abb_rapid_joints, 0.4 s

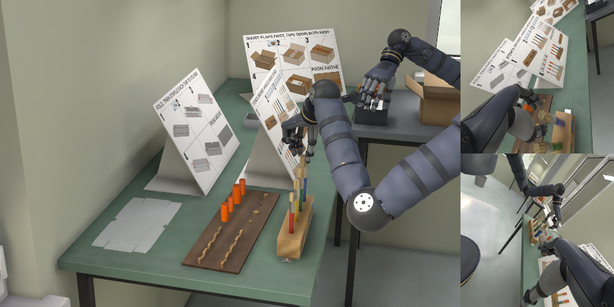R joints -4 59 22 121 108 -86 -46, 370 -301 1023, 6 20 -98, 28 94 21, 96, tips 15 -12 123, 21 106 124, 4 106 125, -13 107 122, -28 104 102. L joints 46 23 -40 111 47 -88 11, 517 43 984, 1 -1 -100, -71 71 -2, 37, tips 15 -21 125, 24 -73 125, 6 -73 125, -10 -41 63, -22 -39 57. Torso joints 712. Base. Camera 175 1544 1618, 31 -87 -38, -94 -34 0
T_ROB_R: MoveAbsJ [-3.8,59.1,21.9,121.4,107.5,-86.4,-45.7], vmax, fine, tool0;
T_ROB_R: g_MoveTo 96.0;
T_ROB_R: Set_thumb [14.9,-12.0,123.1];
T_ROB_R: Set_index [21.1,105.7,124.2];
T_ROB_R: Set_middle [4.0,106.3,125.3];
T_ROB_R: Set_ring [-12.5,106.7,121.6];
T_ROB_R: Set_little [-28.2,104.4,102.2];
T_ROB_L: MoveAbsJ [45.7,23.1,-40.3,111.4,47.0,-88.1,11.0], vmax, fine, tool0;
T_ROB_L: g_MoveTo 36.8;
T_ROB_L: Set_thumb [14.7,-21.0,124.5];
T_ROB_L: Set_index [24.2,-72.8,125.4];
T_ROB_L: Set_middle [6.4,-72.8,125.4];
T_ROB_L: Set_ring [-9.9,-40.6,63.4];
T_ROB_L: Set_little [-21.6,-38.8,57.2];
Set_torso [711.7];
Set_base [0.0,0.0,0.0];

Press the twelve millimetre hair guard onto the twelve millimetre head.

T_ROB_L: MoveAbsJ [49.9,21.2,-39.5,94.6,49.6,-81.7,0.2], vmax, fine, tool0;
T_ROB_L: g_MoveTo 37.5;
T_ROB_L: Set_thumb [14.9,-20.5,124.7];
T_ROB_L: Set_index [24.3,-73.1,125.4];
T_ROB_L: Set_middle [6.4,-73.1,125.3];
T_ROB_L: Set_ring [-10.0,-40.4,65.1];
T_ROB_L: Set_little [-21.2,-38.8,59.6];
